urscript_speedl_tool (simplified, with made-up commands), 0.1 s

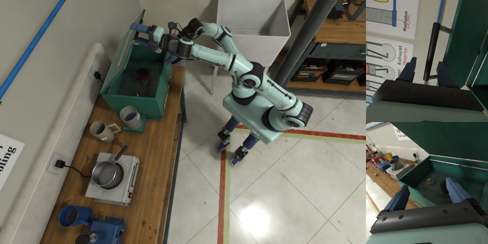R -150 701 725, -79 32 -51, -54 0 84, 94. L -234 519 676, -94 -13 31, -14 99 1, 53. Camera 993, -5 90 44, 100 6 0

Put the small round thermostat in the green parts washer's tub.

right: speedl(in_tool([0.000, 0.000, 0.000, 0.00, 0.00, 0.00]), a=5)
right: rq_move(0)
left: speedl(in_tool([0.000, 0.000, 0.000, 0.00, 0.00, 0.00]), a=5)
left: rq_move(82)
